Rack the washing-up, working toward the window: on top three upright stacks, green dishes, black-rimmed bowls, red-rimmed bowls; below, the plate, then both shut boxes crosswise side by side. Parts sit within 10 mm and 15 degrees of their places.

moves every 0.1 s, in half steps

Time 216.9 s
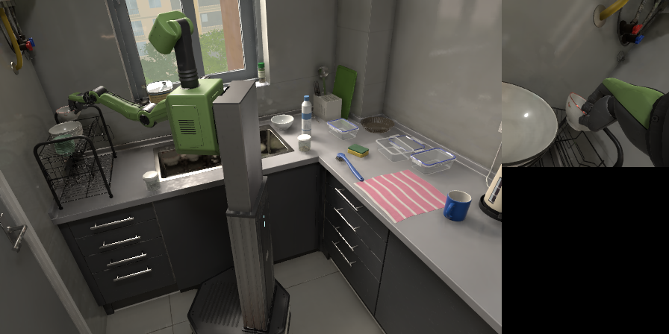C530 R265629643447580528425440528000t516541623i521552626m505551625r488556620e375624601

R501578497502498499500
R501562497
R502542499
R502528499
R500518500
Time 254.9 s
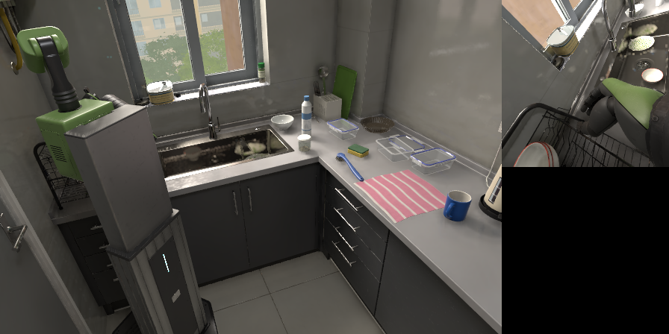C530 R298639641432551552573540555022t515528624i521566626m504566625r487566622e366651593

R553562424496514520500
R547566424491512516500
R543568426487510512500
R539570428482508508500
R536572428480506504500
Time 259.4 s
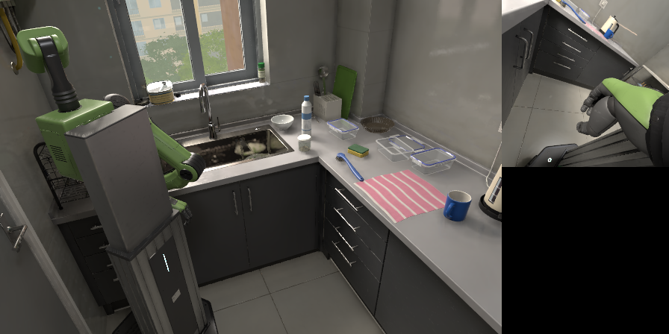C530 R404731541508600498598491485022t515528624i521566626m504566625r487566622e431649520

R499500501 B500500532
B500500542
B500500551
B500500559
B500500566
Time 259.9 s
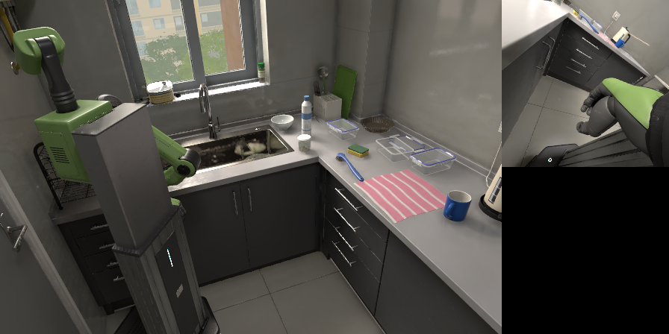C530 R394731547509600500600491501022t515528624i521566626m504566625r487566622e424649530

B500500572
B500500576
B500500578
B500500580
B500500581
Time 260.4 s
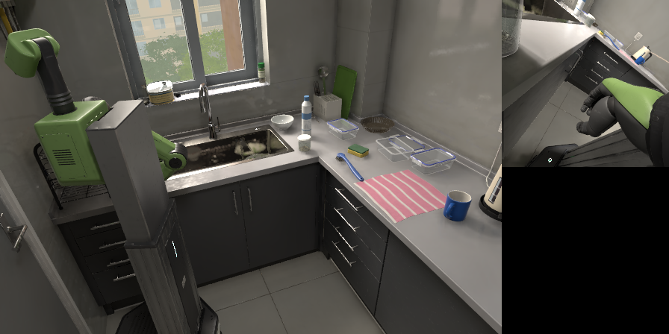C530 R376731553508600502595491529022t515528624i521566626m504566625r487566622e410649545

R498500501 B500500579
B500500575
R500500500 B500500571
B500500565
B500500558
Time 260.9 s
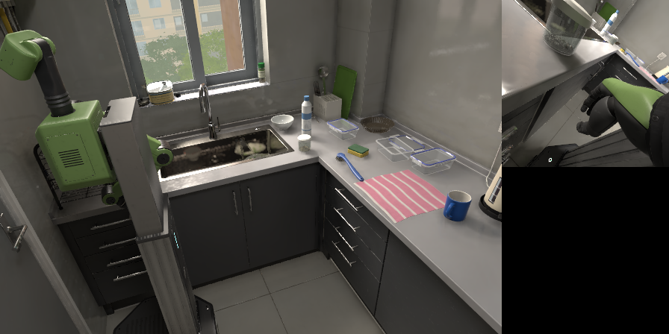C530 R357731553507600504584491554022t515528624i521566626m504566625r487566622e392650555

B500500550
B500500541
R502500500 B500500530
B500500519
B500500509
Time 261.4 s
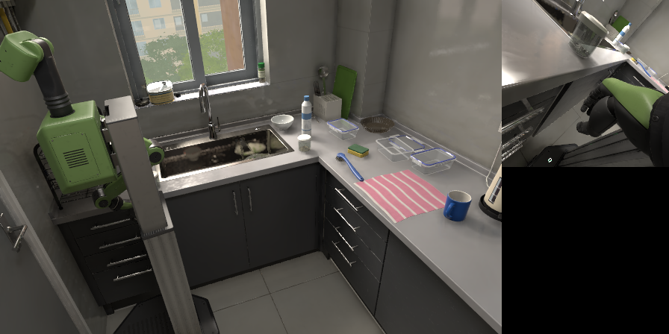C530 R348731551507600505576491565022t515528624i521566626m504566625r487566622e382649558

B497500501
B488500495
R502500500 B478500490
B467500486
B459500483
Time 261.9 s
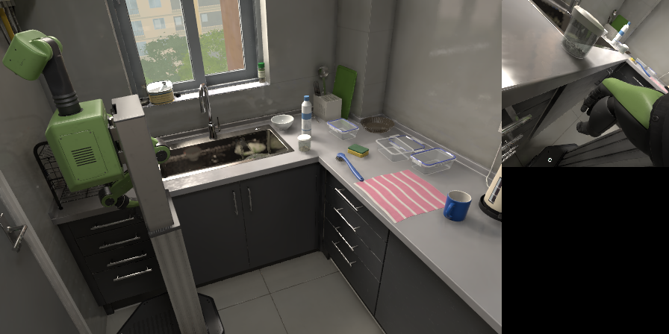C530 R357731555507600505577491563022t515528624i521566626m504566625r487566622e391649561

B450501480
B444501477
B438501477
B435501476
R502500500 B432502473
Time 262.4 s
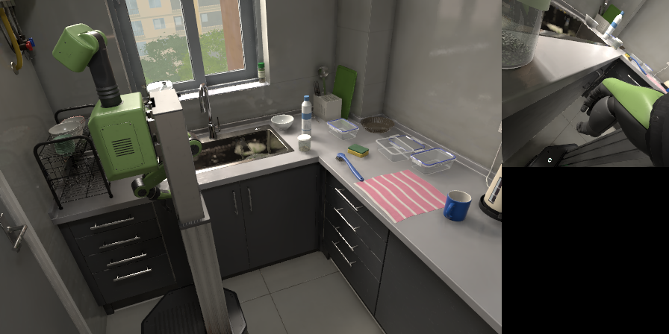C530 R391731566507600505582491557022t515528624i521566626m504566625r487566622e426649570

B431502473
B432502475
B434501476
B437501477
B442501478
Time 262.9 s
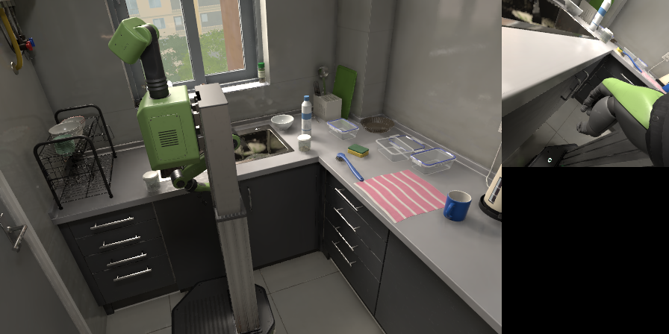C530 R433731576507600504587492549022t515528624i521566626m504566625r487566622e467649576

B449501479
B457501483
B466501487
B475501492
B485500496
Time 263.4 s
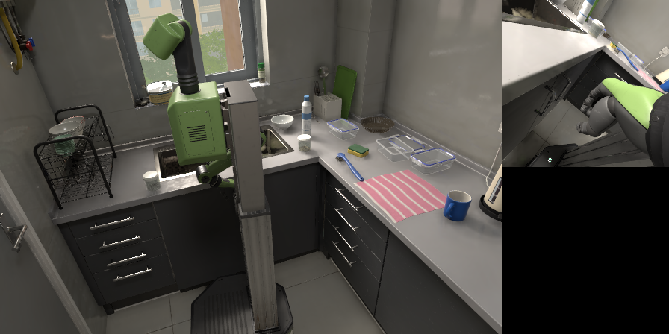C530 R458731580508600503590492544022t515528624i521566626m504566625r487566622e493649578

B496500497
B508500488
B521500472
B532499455
B540498441
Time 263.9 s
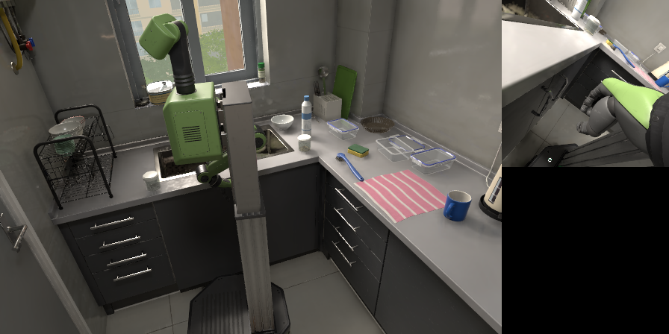C530 R457731579508600503593492537022t515528624i521566626m504566625r487566622e491649575

B545497433
R500500500 B547497432
B545498437
B540498444
B531499455
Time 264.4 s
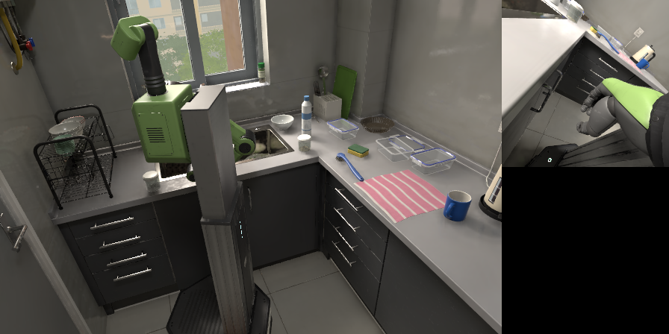C530 R449731577509600501599491514022t515528624i521566626m504566625r487566622e481649565

B520499471
hold
hold
B500500500
E490501
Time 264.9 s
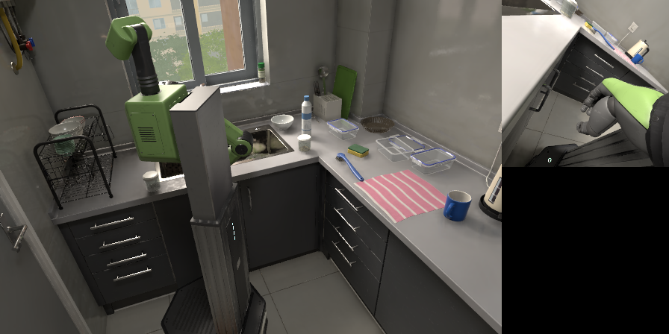C530 R448731577508600500599492509022t515528624i521566626m504566625r487566622e479649563

E464503
E431506
E401508
E386509
E390508
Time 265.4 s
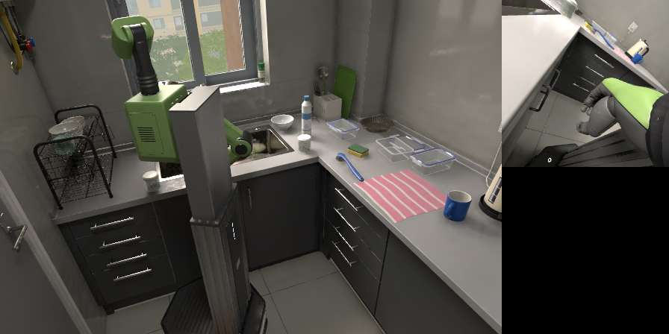C530 R447731577508600500599492508022t515528624i521566626m504566625r487566622e479649563

E413507
hold
hold
hold
hold
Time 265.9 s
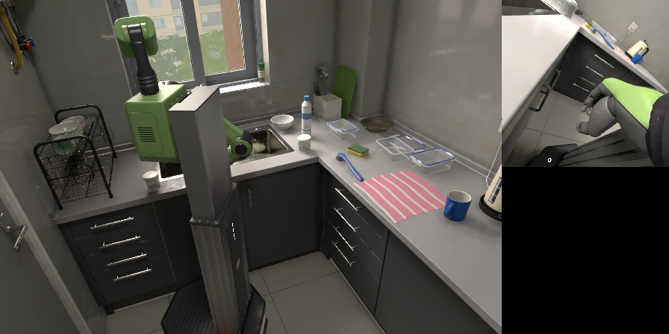C530 R447731577509600500599491508022t515528624i521566626m504566625r487566622e479649563

hold
hold
hold
R498486506501496503500t500499500
R495470515501492503500
R490450524503488505500
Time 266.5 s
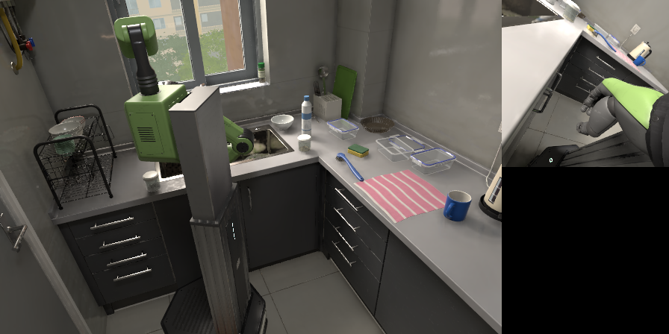C530 R446727579507600501599493512023t515528624i521566626m504566625r487566622e480648564

R487434534506484508500
R484422543508478509500
R479422552510474509500
R473430561510470507500
R464442568513468506500
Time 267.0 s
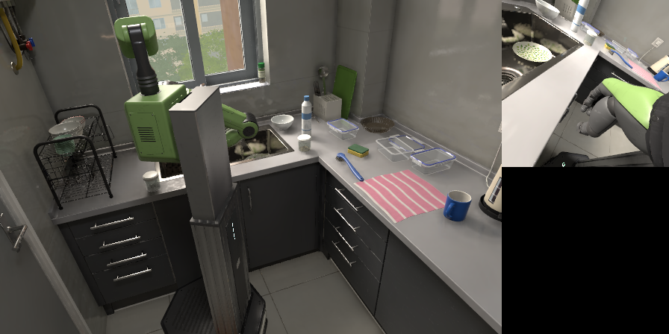C530 R440707593498599510594498535023t515527625i521566626m504566625r487566622e485637580

R456460572513468504500
R453472576512468502500
R448482578513466498500
R444488579512466495500
R438492579513468493500
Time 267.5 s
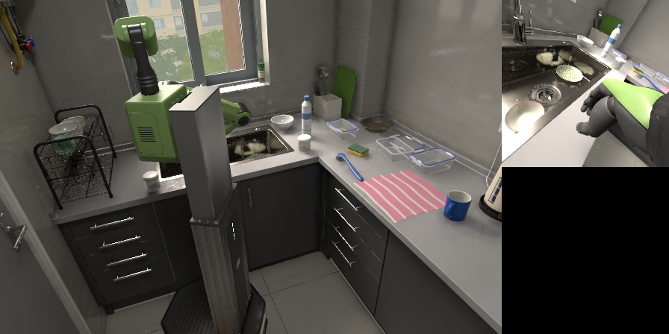C530 R426701613494598519579493561023t515527625i521566626m504566625r487566622e477633603

R436496578511472491500
R434504578510476488500
R432512575506480487500
R434526571502486488500
R436540564497494489500
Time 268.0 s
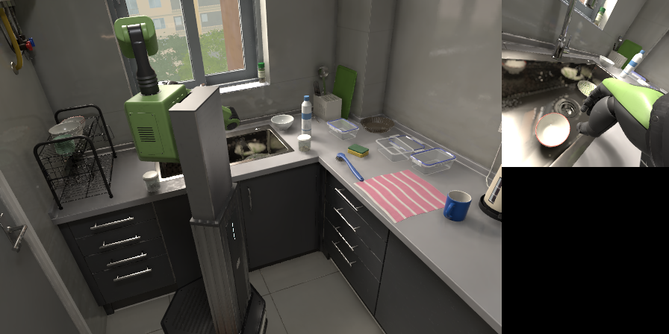C530 R409706633501597523565482574023t515527625i521566626m504566625r487566622e462640612

R442558553492502491500
R450574541487508496500
R459586529486514498500
R467590519485518500500
R476588511487520500500
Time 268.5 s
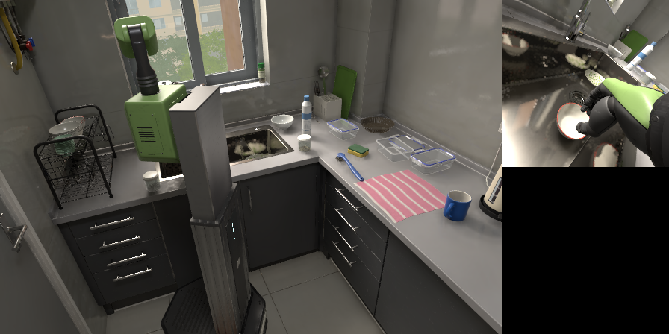C530 R397727642507599510573488568023t515527625i521566626m504566625r487566622e446658605

R484582505489522501500
R491564503493518502500
R497542501497512501500
R502520501499506502500
hold
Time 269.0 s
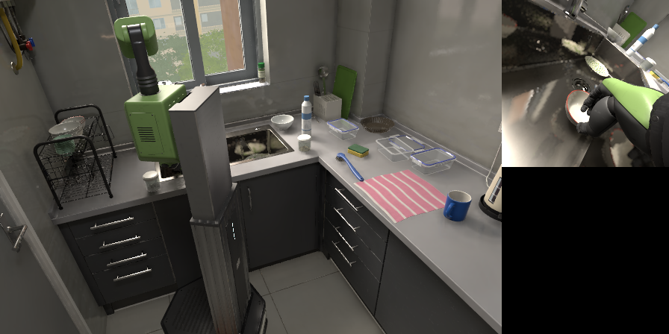C530 R396740643507600505580491559023t515527625i521566626m504566625r487566622e435665600

hold
hold
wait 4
R501510503500506500500
R503524505501512498500
R505540506500516500500
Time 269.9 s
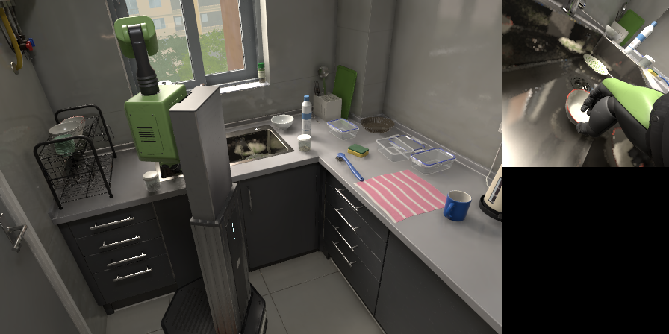C530 R396742643508600505583491556023t515527625i521566626m504566625r487566622e433665600

R507548504500518500500
R508540502500516500500
R504526501500510500500
R503512499
R503504499500502500500
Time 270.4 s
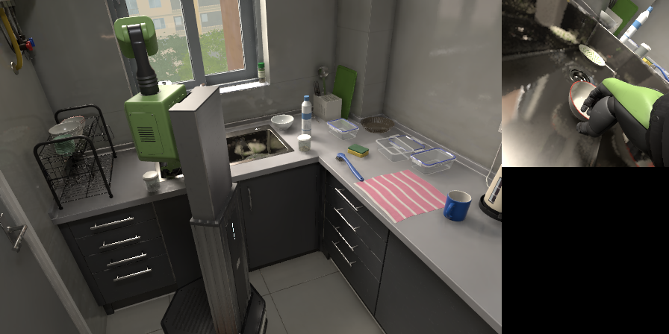C530 R397751644508600504588491546023t515527625i521566626m504566625r487566622e426668598

hold
hold
Rt500505500i500494500m500497501r500495500
Rt500506500i500493500m500496501r500494500
Ri500493499m500495500r500494500
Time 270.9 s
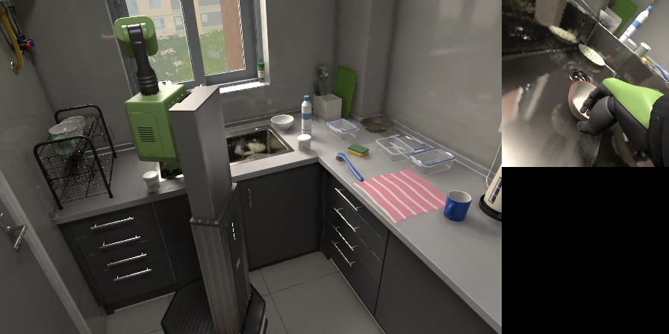C530 R398751644508600504589491545016t515531625i521561626m504563626r487563622e426668598

Rt500505500i500493500m500494500r500499499
Rt500505500i500494500m500494500
Rt500505500i500494500m500494500
Rt500505499i500495499m500494499
Rt500503500i500498500m500494500
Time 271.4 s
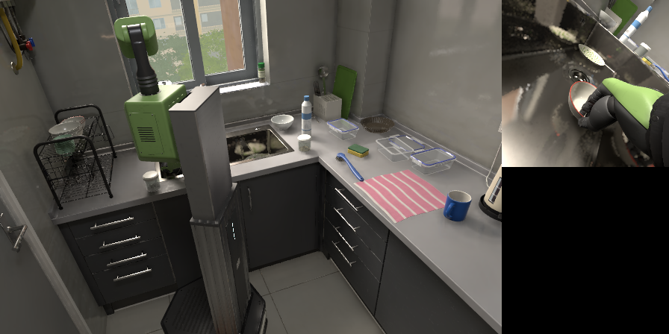C530 R398751644508600504589491546002t515537625i521553626m504554626r487561621e426668598

Rt502515494i500489496m500496498r501499500
Rt504530485i499481491m500493495r501497499
Rt506541476i498475486m501489493r501495498
Rt506539477m501490494
R500498500i499474486m501489494r500497499
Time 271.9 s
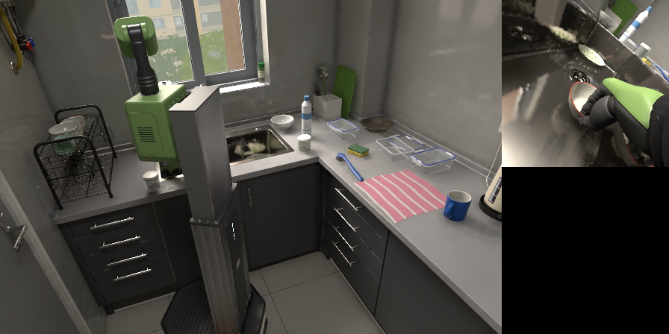C530 R398751644508600504589491546000t515540624i520552626m505553625r488559620e426667598

R498492499500496500500r500498500
R499486497499492502500
R500480494499488502500
R500472492500486500500r500497499
R503456490500480500500
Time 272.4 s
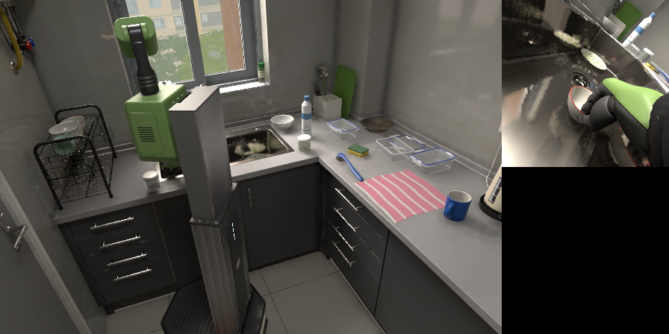C530 R398746643507600505585491552000t516541623i521552626m507553625r488559621e432666599

R505444489500474500500
R500432492500468500500
R494422498501464498500t504535479i497471484m498488493r500496499
R481418509503464497500
R466418516503464497500
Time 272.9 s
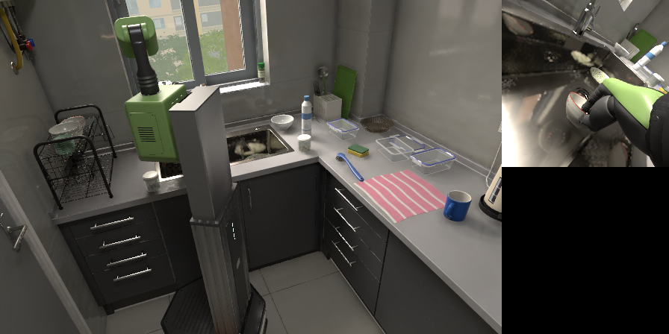C530 R397727642506599508566490575000t516542623i521553626m502552625r487558621e445658605

R453416523504464495500t504535480i497471484m503490494r501495498
R447416528506464495500
R440418530507464498500
R437420526507466498500
R432422525507466498500
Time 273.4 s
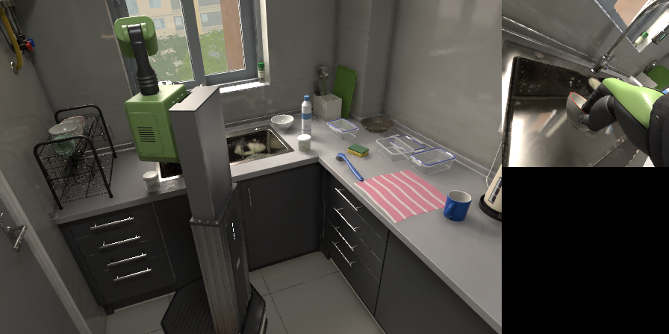C530 R382706649506599515537484592000t517542623i521553626m506553625r488557621e443650616

R430424524507466498500
R428424522507466498500
R428424517507466498500
R426426515509468499500t502534480
R427426513508468500500
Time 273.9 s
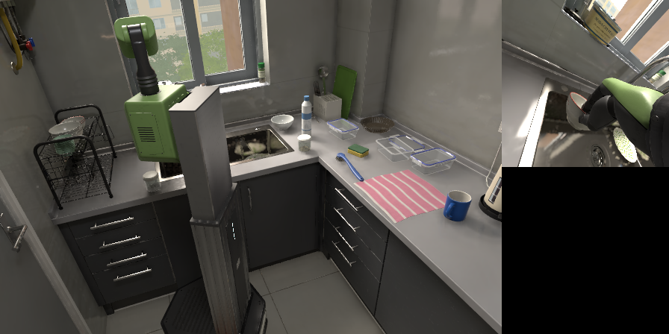C530 R362686655502597523507477597000t517542623i521553626m506553625r488557621e434645623

R426426510508470500500
R427426506508470500500
R426426502508470502500
R427424498508470502500
R428424496508472502500
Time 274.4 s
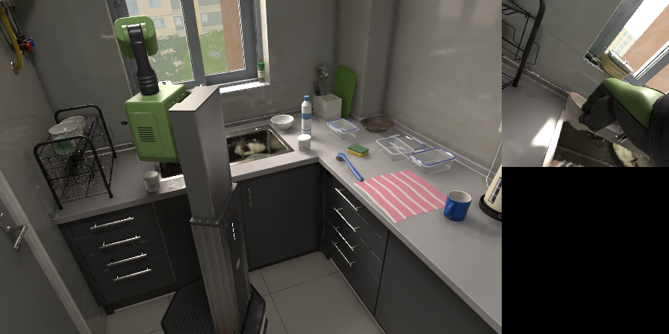C530 R344668657495596528482471594000t517542623i521553626m506553625r488557621e422645626

R427424494508472502500
R428424490509472505500
R429424486509472505500
R430424482509474505500
R431424480509474505500t501534481i497470483m499490495r500495498
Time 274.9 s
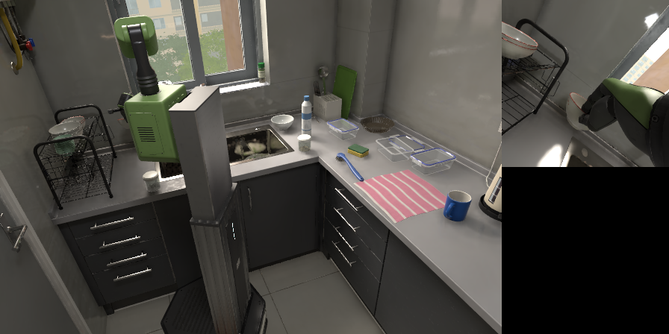C530 R322646654483593533458463583000t517542623i521553626m506553625r488557621e405647623

R430426476509474505500
R429428474508474507500
R427432471508474507500
R424436468508474507500
R421440465508474507500
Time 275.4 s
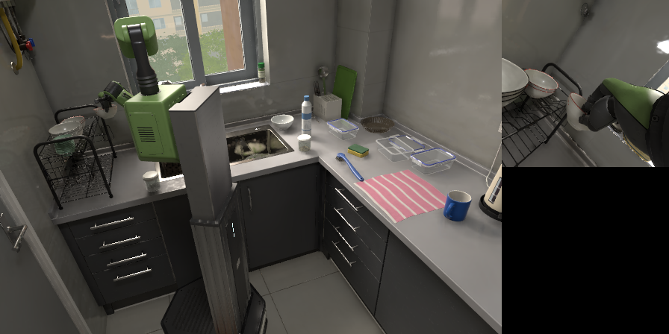C530 R304629648472590534443456570000t516542623i521553626m504552625r488557621e383647616

R417446464508474507500
R416454461506474508500
R413460458506474508500
R411470456506476508500
R411478456506476508500t501533481m501491495r501494497
